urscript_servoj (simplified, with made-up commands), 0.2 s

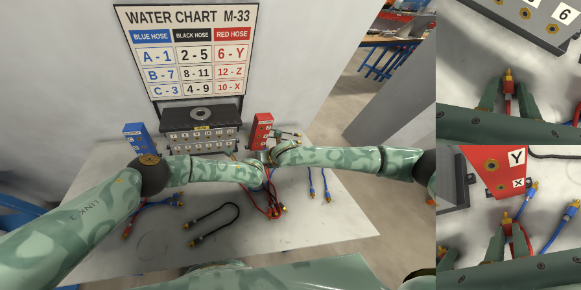R joints 68 55 -95 112 47 -68 97, 503 -254 54, 57 1 -82, 0 -100 -2, 14. L joints 71 -17 -110 63 67 -97 144, 479 -102 16, 57 17 -80, 30 -95 1, 32. Torso joints 365. Base. Camera 135 -9 580, 66 -8 -75, -12 -99 0
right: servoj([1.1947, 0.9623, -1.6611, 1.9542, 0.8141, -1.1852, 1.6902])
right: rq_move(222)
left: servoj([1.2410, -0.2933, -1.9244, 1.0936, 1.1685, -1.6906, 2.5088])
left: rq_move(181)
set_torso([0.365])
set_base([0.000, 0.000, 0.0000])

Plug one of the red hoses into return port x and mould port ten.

right: servoj([1.1950, 0.9616, -1.6611, 1.9523, 0.8151, -1.1839, 1.6886])
right: rq_move(255)
left: servoj([1.2369, -0.2964, -1.9266, 1.0823, 1.1622, -1.6799, 2.5019])
set_base([0.000, 0.000, -0.0004])
